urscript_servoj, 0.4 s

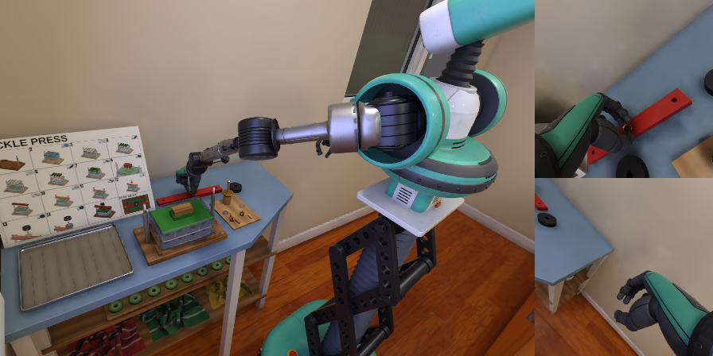R joints 81 65 -112 115 -145 43 -113, 446 -217 154, -1 0 -100, 98 18 0, 18, tips 15 30 125, 24 63 125, 6 63 126, -10 40 66, -21 39 60. L joints 66 36 -108 43 96 -17 6, 610 340 33, 0 1 -100, -100 10 0, 20, tips 15 -28 125, 24 -62 126, 6 -64 127, -10 -40 66, -21 -39 59. Torso joints 426. Base. Camera -253 808 718, 60 -61 -52, -63 -76 15
servoj([1.4147, 1.1384, -1.9535, 2.0110, -2.5332, 0.7489, -1.9671]) # right
rq_move(208) # right
set_thumb([0.015, 0.030, 0.125]) # right
set_index([0.024, 0.063, 0.125]) # right
set_middle([0.006, 0.063, 0.126]) # right
set_ring([-0.010, 0.040, 0.066]) # right
set_little([-0.021, 0.039, 0.060]) # right
servoj([1.1517, 0.6218, -1.8924, 0.7517, 1.6779, -0.2894, 0.0968]) # left
rq_move(203) # left
set_thumb([0.015, -0.028, 0.125]) # left
set_index([0.024, -0.062, 0.126]) # left
set_middle([0.006, -0.064, 0.127]) # left
set_ring([-0.010, -0.040, 0.066]) # left
set_little([-0.021, -0.039, 0.059]) # left
set_torso([0.426])
set_base([0.000, 0.000, 0.0000])

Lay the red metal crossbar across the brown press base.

set_middle([0.006, 0.064, 0.125]) # right
servoj([1.1519, 0.6223, -1.8938, 0.7531, 1.6766, -0.2892, 0.0988]) # left
rq_move(249) # left
set_thumb([0.016, -0.045, 0.119]) # left
set_index([0.023, -0.054, 0.123]) # left
set_middle([0.006, -0.056, 0.122]) # left
set_ring([-0.010, -0.040, 0.062]) # left
set_little([-0.020, -0.039, 0.056]) # left
set_base([0.000, 0.000, -0.0001])
